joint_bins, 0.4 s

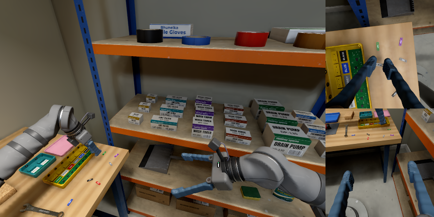R joints 32 63 -41 137 -122 53 -22, 438 -101 152, 39 75 -54, 91 -40 11, 124. L joints 60 39 -50 80 -145 104 -41, 663 267 60, 23 -21 -95, -62 -79 3, 16. Camera 110 -8 602, 86 -8 -50, -9 -100 0

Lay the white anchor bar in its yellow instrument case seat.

128 128 128 128 128 128 128 255 129 141 118 144 122 125 195 30
